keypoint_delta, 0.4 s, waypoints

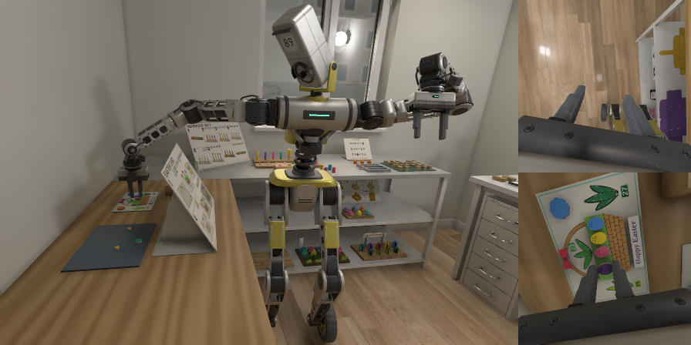R -507 451 1111, -2 99 10, 98 0 19, 24. L 505 112 815, -4 94 -34, -99 0 11, 60. Base. Camera 495, 1 29 96, 100 -4 0

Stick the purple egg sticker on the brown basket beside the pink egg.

R499503501505501502495501500 L500500500
